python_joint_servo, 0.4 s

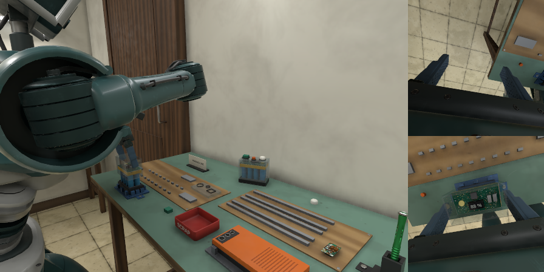R joints 98 -16 -96 100 -95 86 -63, 276 154 106, 22 0 -97, -1 -100 0, 97. L joints 83 94 -75 108 -87 98 -166, 339 491 153, 0 1 -100, 1 -100 -1, 96. Torso joints 343. Base. Camera -14 -620 347, 61 76 -21, 78 -63 -3
right.servo_j([1.715, -0.284, -1.669, 1.748, -1.662, 1.509, -1.093])
right.gripper.move(0.097)
left.servo_j([1.445, 1.648, -1.304, 1.880, -1.524, 1.705, -2.895])
left.gripper.move(0.096)
torso.move(0.343)
base.move(0.000, 0.000, 0.000)

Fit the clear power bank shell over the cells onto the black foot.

right.servo_j([1.679, -0.293, -1.726, 1.745, -1.705, 1.469, -1.078])
right.gripper.move(0.091)
